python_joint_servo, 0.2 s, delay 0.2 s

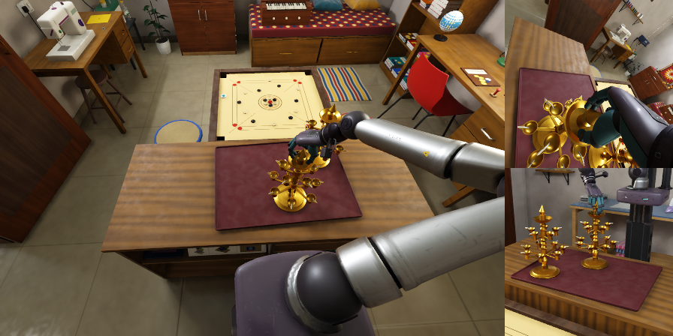R joints 78 60 75 109 142 -37 137, 487 -77 1088, -1 0 -100, 65 76 0, 42, tips 15 18 124, 24 75 125, 7 76 125, -10 40 66, -21 39 59. Torso joints 841. Base. Head -6 54. Camera 14 145 1716, 58 -6 -81, -10 -100 0
arm.servo_j([1.353, 1.055, 1.303, 1.908, 2.471, -0.646, 2.384])
arm.gripper.move(0.042)
arm.move_thumb(0.015, 0.018, 0.124)
arm.move_index(0.024, 0.075, 0.125)
arm.move_middle(0.007, 0.076, 0.125)
arm.move_ring(-0.010, 0.040, 0.066)
arm.move_little(-0.021, 0.039, 0.059)
torso.move(0.841)
base.move(0.000, 0.000, 0.000)
head.move(-0.099, 0.951)

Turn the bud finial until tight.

arm.servo_j([1.369, 1.031, 1.344, 1.900, 2.497, -0.682, 2.388])
arm.gripper.move(0.041)
arm.move_thumb(0.014, 0.019, 0.124)
arm.move_middle(0.007, 0.075, 0.125)
arm.move_little(-0.021, 0.039, 0.058)
head.move(-0.099, 0.950)
